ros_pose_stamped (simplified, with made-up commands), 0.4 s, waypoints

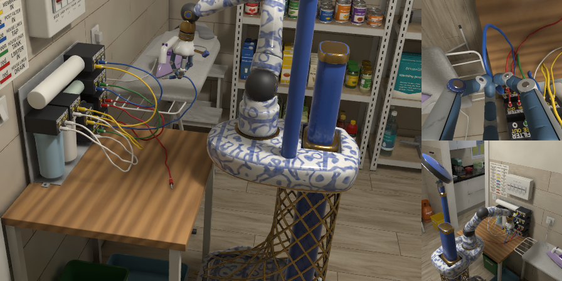R 399 -228 255, 15 1 -99, 64 76 11, 1, tips 0 -8 145, 9 6 146, -6 0 144. Base. Camera -54 1747 1075, 14 -87 -48, -98 -18 4
pose: {position: {x: 0.3986, y: -0.2281, z: 0.2553}, orientation: {x: 0.344, y: 0.936, z: 0.032, w: 0.067}}
gripper: {position: 0.0009}
thumb: {thumb_x: 0.0000, thumb_y: -0.0082, thumb_z: 0.1452}
index: {index_x: 0.0092, index_y: 0.0057, index_z: 0.1459}
middle: {middle_x: -0.0062, middle_y: 0.0001, middle_z: 0.1436}
base: {forward: 0.0000, left: 0.0000, turn_left: 0.000}

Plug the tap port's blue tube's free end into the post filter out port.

pose: {position: {x: 0.4853, y: -0.2323, z: 0.2546}, orientation: {x: 0.412, y: 0.908, z: 0.034, w: 0.075}}
gripper: {position: 0.0115}
thumb: {thumb_x: 0.0000, thumb_y: 0.0084, thumb_z: 0.1350}
index: {index_x: -0.0143, index_y: -0.0090, index_z: 0.1281}
middle: {middle_x: 0.0139, middle_y: -0.0078, middle_z: 0.1295}
base: {forward: -0.0001, left: -0.0001, turn_left: 0.000}
